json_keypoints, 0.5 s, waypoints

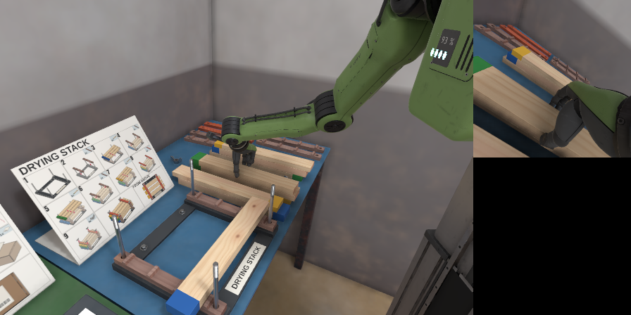R 342 -532 63, 0 1 -100, -48 -88 -1, 54, tips 15 11 125, 24 80 126, 6 80 126, -11 43 56. Base. Camera 385 340 609, -2 -87 -50, -100 1 3
{"arm": {"points": [341.4, -532.3, 183.3, 359.6, -499.4, 63.6, 324.1, -563.8, 63.1], "thumb": [14.8, 11.1, 124.7], "index": [23.6, 79.6, 125.6], "middle": [6.0, 79.7, 125.7], "ring": [-10.7, 43.0, 55.6]}, "base": [0.0, 0.0, 0.000]}

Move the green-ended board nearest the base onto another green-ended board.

{"arm": {"points": [341.3, -532.2, 183.3, 363.3, -492.4, 63.7, 320.4, -570.0, 62.9], "thumb": [14.8, 4.0, 124.6], "index": [23.6, 87.8, 125.6], "middle": [6.0, 87.8, 125.6], "ring": [-10.7, 41.5, 60.1]}, "base": [0.2, 0.0, 0.000]}
